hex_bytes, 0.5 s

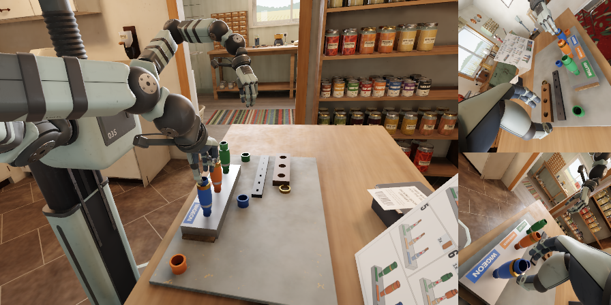R -80 303 500, 3 100 1, 29 -1 96, 39, tips 13 13 105, 20 65 105, 5 65 106, -8 34 55. L 41 241 854, 1 100 1, -37 0 93, 39, tips 12 -13 105, 20 -65 106, 5 -65 105, -9 -34 55. Base. Camera 460, -3 45 89, 100 8 0

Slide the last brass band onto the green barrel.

53EAEF78780B7ECC3A8258008008008008008008008008008008008007FB805802800800800848800800800800800800800800800800800800800800800
